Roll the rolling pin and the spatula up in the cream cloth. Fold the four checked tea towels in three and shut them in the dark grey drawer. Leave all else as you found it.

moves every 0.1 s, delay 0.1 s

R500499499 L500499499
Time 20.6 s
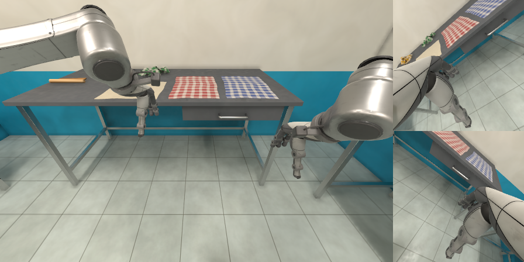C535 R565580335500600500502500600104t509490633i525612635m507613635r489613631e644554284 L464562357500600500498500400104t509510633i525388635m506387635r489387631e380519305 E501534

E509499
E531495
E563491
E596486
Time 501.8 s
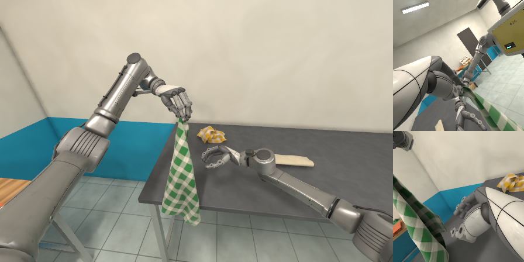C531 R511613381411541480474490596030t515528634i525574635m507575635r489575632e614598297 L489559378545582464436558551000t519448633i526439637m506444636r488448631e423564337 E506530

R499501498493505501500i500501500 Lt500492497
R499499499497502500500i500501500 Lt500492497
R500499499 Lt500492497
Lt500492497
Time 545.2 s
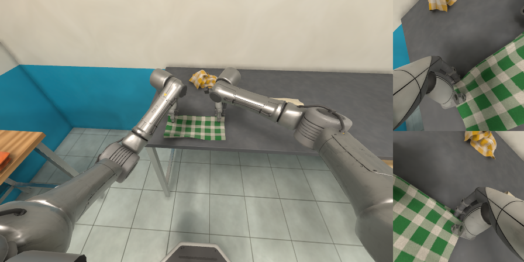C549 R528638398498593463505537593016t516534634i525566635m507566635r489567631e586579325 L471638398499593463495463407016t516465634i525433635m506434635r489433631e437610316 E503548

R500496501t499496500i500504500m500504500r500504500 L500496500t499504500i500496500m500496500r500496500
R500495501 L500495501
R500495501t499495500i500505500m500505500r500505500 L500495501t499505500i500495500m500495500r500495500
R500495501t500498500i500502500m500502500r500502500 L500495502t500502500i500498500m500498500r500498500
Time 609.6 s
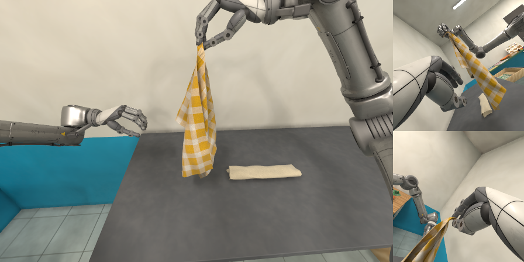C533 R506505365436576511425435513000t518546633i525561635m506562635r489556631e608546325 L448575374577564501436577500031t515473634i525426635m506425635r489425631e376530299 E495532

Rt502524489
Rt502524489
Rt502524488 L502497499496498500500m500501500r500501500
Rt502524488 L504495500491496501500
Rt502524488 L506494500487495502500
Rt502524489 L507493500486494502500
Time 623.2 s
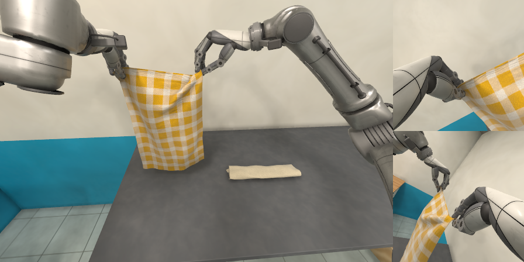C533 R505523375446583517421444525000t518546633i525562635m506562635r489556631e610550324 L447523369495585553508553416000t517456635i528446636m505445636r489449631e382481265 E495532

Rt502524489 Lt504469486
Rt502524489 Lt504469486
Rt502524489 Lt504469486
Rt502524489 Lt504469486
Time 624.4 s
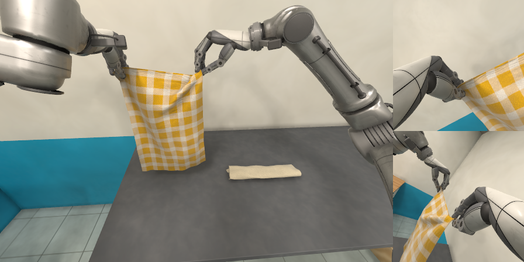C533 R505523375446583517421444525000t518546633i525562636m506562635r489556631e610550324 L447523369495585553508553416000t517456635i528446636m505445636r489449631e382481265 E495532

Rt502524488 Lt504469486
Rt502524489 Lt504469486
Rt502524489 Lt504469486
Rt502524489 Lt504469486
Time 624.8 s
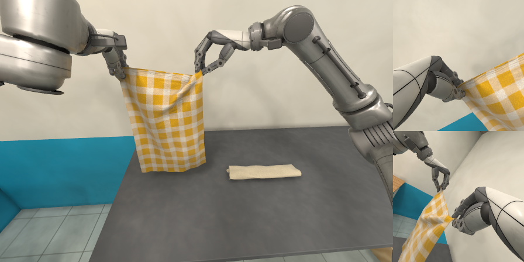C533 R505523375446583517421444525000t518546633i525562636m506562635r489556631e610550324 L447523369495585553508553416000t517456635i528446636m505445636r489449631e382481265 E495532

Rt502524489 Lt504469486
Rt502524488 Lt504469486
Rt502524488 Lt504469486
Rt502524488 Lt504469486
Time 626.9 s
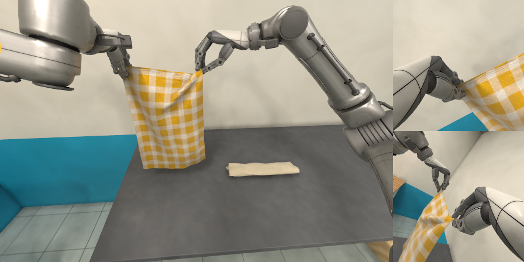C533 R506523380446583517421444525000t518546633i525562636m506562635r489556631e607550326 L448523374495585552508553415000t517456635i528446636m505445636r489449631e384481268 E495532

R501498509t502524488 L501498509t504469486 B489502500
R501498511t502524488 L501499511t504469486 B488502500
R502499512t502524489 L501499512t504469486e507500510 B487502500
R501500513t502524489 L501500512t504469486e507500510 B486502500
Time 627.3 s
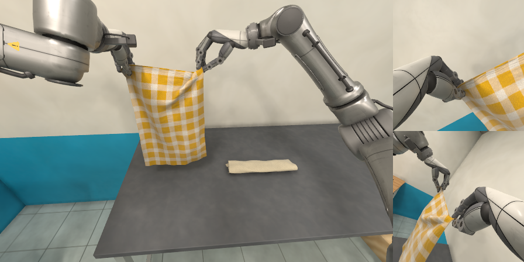C533 R506522385446583517421444525000t518546633i525561635m506562635r489556631e605549327 L448523379495585552508553415000t517456635i528446636m505445636r489449631e386482272 E495532

R502499512t502524489 L501499512501501500500t504469486e507501511 B485502500
R502499513t502524488 L501498513t504469486 B485502500
R501498513t502524488 L501499514t504469486 B484502500
R501499514t502524488 L501499515t504469486 B484503500
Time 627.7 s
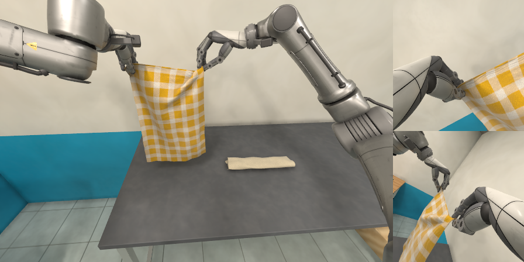C533 R507523392446583517421444525000t518546633i525562636m506562635r489556631e602549329 L449522386495585553508553416000t517456635i528446636m505445636r489449631e388481275 E495532

R502499515t502524489 L501499515t504469486 B484503500
R502499515t502524489 L501499514t504469486 B484502500
R501499515t502524489 L501499515t504469486 B483502500
R502498515t502524488 L502498515t504469486 B483503500
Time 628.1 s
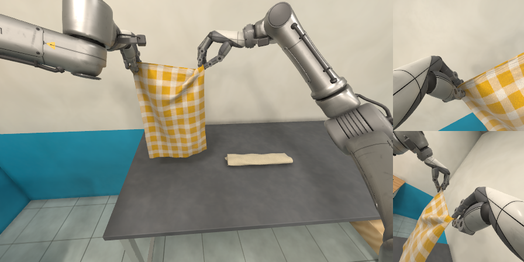C533 R508523399446583517421444525000t518546633i525562636m506562635r489556631e598548331 L450523393495585553508553416000t517456635i528446636m505445636r489449631e391482280 E495532

R502498514t502524488 L502499515t504469486e511502513 B483503500
R501499514t502524488 L501499515t504469486e511501512 B483503500
R502499515t502524489 L501499515t504469486 B483502500
R502499515t502524489 L501498515t504469486 B483502500
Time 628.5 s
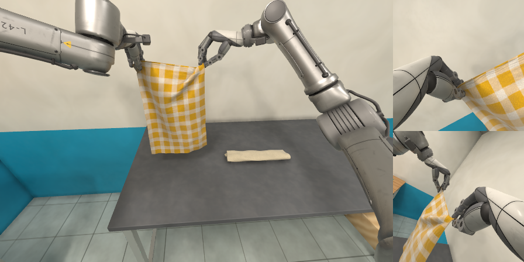C533 R508523406446582517421443525000t518546633i525561635m506562635r489556631e593546333 L450523400495585553508553416000t517456635i528446636m505445636r489449631e395483284 E495532

R502499515t502524489 L502499515t504469486 B483502500
R502498514t502524488 L502499514t504469486 B484503500
R501499513500501499500t502524488 L501499513t504469486 B484503500
R501499513t502524489 L500499513t504469486 B485503500
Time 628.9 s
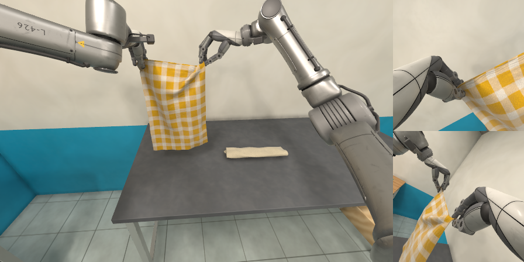C533 R509523413446583517421444525000t518546633i525561636m506562635r489556631e587543335 L451523407495585553508553416000t517456635i528446636m505445636r489449631e398484289 E495532

R501499513t502524489 L500499513t504469486 B485502500
R501499512t502524489 L501498512t504469486e511503511 B486502500
R502499511t502524488 L502499512t504469486 B487502500
R502498510t502524488 L501498510t504469486 B488502500
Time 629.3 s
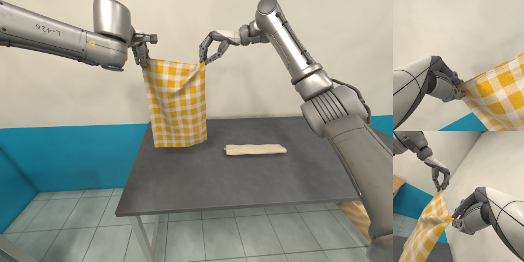C533 R510523419447583517421444525000t518546633i525562636m506562635r489556631e582539336 L452523413495585553508553416000t517456635i528446636m505445636r489449631e402485292 E495532

R501499510t502524488 L501500510t504469486 B488502500
R501499508t502524489 L500499509t504469486 B489501500
R501499507t502524489 L500498508t504469486 B490501500
R502499506t502524489 L501498507t504469486 B491501500
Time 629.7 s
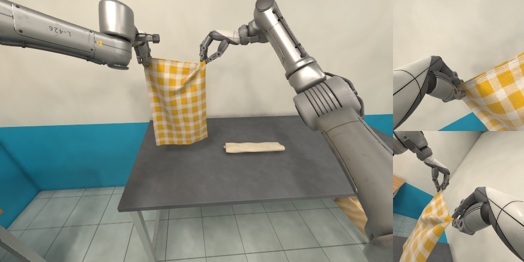C533 R510523424447583517421444525000t518546633i525562636m506562635r489556631e576534336 L452523418495585553508553416000t517456635i528446636m505445636r489449631e405487295 E495532

R501499505t502524488 L501499506t504469486 B492502500
R500499504t502524488 L500499505t504469486 B493501500
R500499503t502524488 L500500504t504469486 B494501500
R501499501t502524489 L500500503t504469486 B495501500
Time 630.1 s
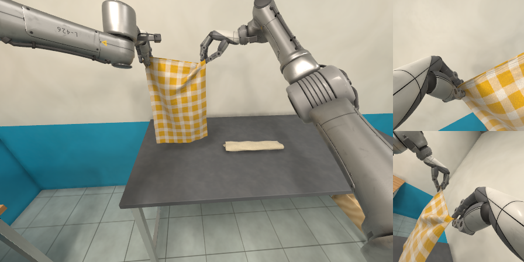C533 R510523428447583517421444525000t518546633i525562636m506562635r489556631e569528336 L452523421495585553508553416000t517456635i528446636m505445636r489449631e407488297 E495532

R501499499t502524489 L501499502t504469486 B496501500
R500500497t502524489 L500498501t504469486
Rt502524488e489491497 Lt504469486
Rt502524488 Lt504469486
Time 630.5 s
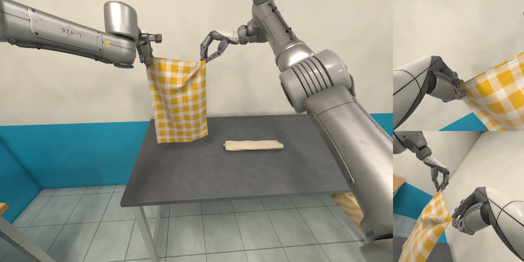C533 R511522429447583517421444525000t518546633i525562636m506562635r489556631e562521334 L452523423495585553508553416000t517456635i528446636m505445636r489449631e408488298 E495532

Rt502524488 Lt504469486
Rt502524489 Lt504469486
Rt502524489 Lt504469486
Rt502524489 Lt504469486
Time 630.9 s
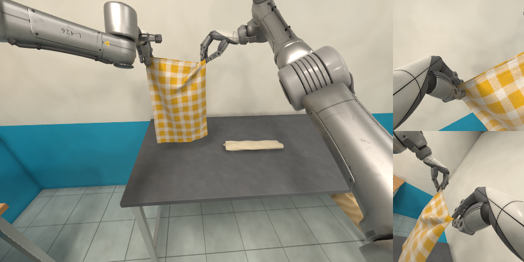C533 R511523429447583517421444525000t518546633i525562636m506562635r489556631e560519333 L452523423495585553508553416000t517456635i528446636m505445636r489449631e408488298 E495532

Rt502524488 Lt504469486
Rt502524488 Lt504469486
Rt502524488 Lt504469486
Rt502524489 Lt504469486
Rt502524489 Lt504469486
R500500494t502524489 Lt504469486
Rt502524488 Lt504469486
R503498498501503500500t502524488e511512504 L500500499501500500500t504469486
R503499500502506501500t502524488e532531507 L500502501502500500500t504469486
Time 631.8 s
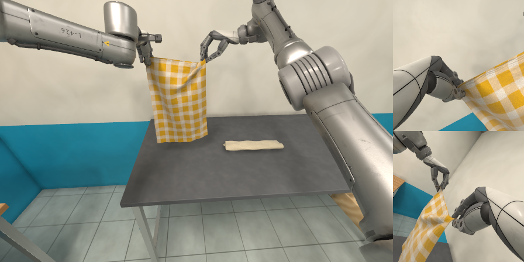C533 R511523429447583517421444525000t518546633i525562636m506562635r489556631e560519333 L452523423495585553508553416000t517456635i528446636m505445636r489449631e408488298 E495532

R501508497501507501500t502524489 L500504503503500500500t504469486
R500513497500507502500t502524489 L501505505503500500500t504469486
R499510499501508503500t502524489 L499506506503500500500t504469486
R499508502502508502500t502524489 L498506506504500500500t504469486
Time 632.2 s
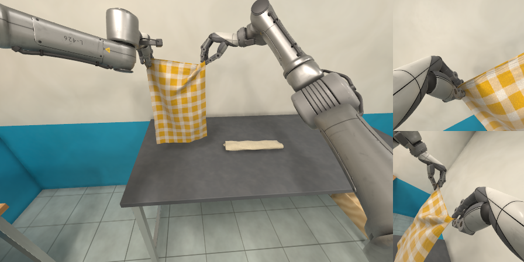C533 R511525430448582523424443532000t518546633i525562636m506562635r489556631e575534335 L452525424495583556508556418000t517456635i528446636m505445636r489449631e406491300 E495532

R499509503501508502500t502524488 L497508507504500500500t504469486
R499510504501508502500t502524488 L498508508503500501500t504469486
R500511504502508502500t502524488 L499509509503500501500t504469486
R500511505502508502500t502524489 L500508508504500500500t504469486
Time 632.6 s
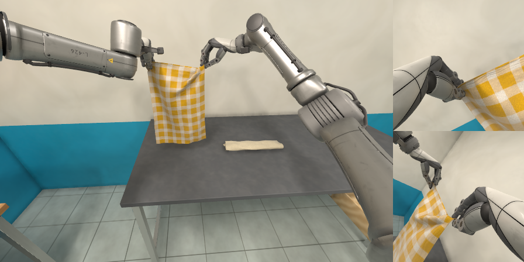C533 R511529433449580531431441540000t518546633i526562636m506562635r489556631e582542335 L452528428494580560508560420000t517456635i528446636m505445636r489449631e406495303 E495532

R500511505501508502500t502524489 L499509507504500500500t504469486
R500510504501508502500t502524489 L498509507504500500500t504469486
R500510503501508502500t502524488 L498509507503500500500t504469486
R499510503502508502500t502524488 L499507506503500500500t504469486
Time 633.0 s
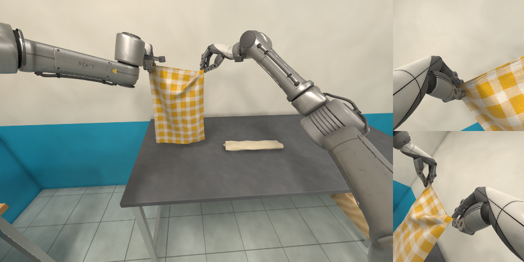C533 R511534436451578538438438547000t518546633i526562636m506562635r489556631e586548334 L452532433494577564507564424000t517456635i528446636m505445636r489449631e406501306 E495532

R499510503502507501500t502524488 L500507505503501500500t504469486e503512508
R499509502501504501500t502524489e500505501 L499507505t504469486
R499508502500502500500t502524489e497502502 L499506504501500500500t504469486
R499508503500502500500t502524489 L499506504t504469486
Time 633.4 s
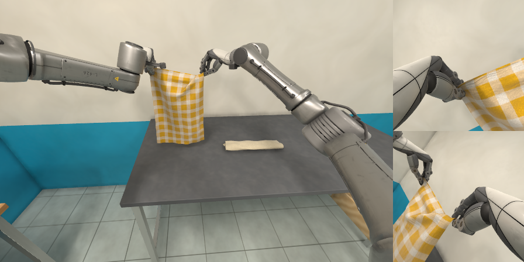C533 R510539438453577544444436552000t518546633i526562636m506562635r489556631e588552334 L451535436494575566507567426000t517456635i528446636m505445636r489449631e406504309 E495532

R499509502t502524489 L499506503t504469486
R499509501500501500500t502524488 L499507502t504469486
R500509499500501500500t502524488 L500508499t504469486
R500509496t502524488 L500508496t504469486
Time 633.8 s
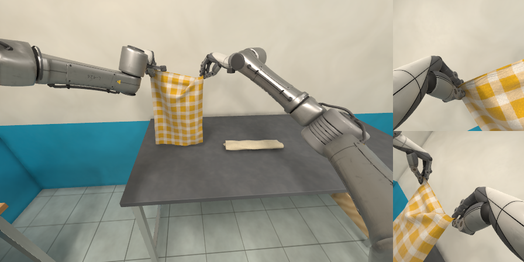C533 R510542440454577545445436553000t518546633i526562636m506562635r489556631e588553334 L451538438494574567507567426000t517456635i528446636m505445636r489449631e406507310 E495532

R501510493500499500500t502524489 L500508493t504469486
R501510489500498500500t502524489 L500509490t504469486
R501510487t502524489 L501511488t504469486e496503501
R501511486500498500500t502524489 L501512486t504469486
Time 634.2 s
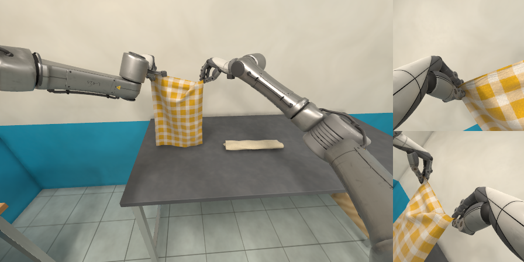C533 R510547438454577544444436553000t518546633i526562636m506562635r489556631e590557333 L451542436494574567507567426000t517456635i528446636m505445636r489449631e404509310 E495532

R501512485t502524488 L501512485t504469486
R501513484500497499500t502524488 L501513484t504469486
R501514483499496499500t502524488 L501514483t504469486
R502515481499496499500t502524489 L501515480t504469486
